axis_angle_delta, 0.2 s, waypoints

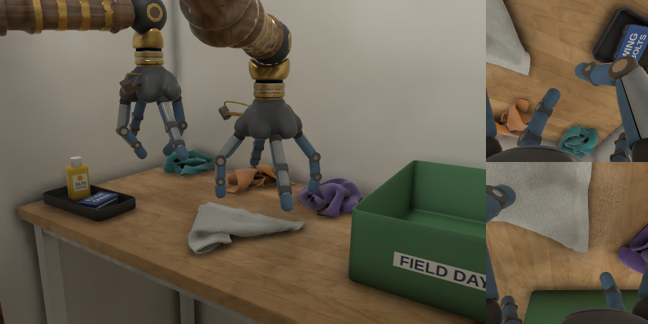R 516 -117 87, 1 0 -100, 65 -76 0, 169, tips 0 -95 179, 146 0 157, 0 94 179, -146 0 157. L 468 140 146, 0 0 -100, -91 42 -1, 37, tips 0 28 179, 144 0 160, 0 -28 179, -144 0 159. Base. Camera -181 -481 339, 83 50 -25, 52 -86 0

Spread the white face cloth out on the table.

right position: -0.4 -0.7 0.4; rotation: 0.01 0.01 1.00 4.8; gripper: 16.9; thumb: 0.0 0.0 0.0; index: 0.0 0.0 0.0; middle: 0.0 0.0 0.0; ring: 0.1 0.0 0.0
left position: 0.0 0.0 0.0; gripper: 3.7; thumb: 0.0 0.0 0.1; index: 0.3 0.0 -0.3; middle: 0.0 0.0 0.0; ring: -0.2 0.0 -0.2
base: 0.0 0.0 0.0
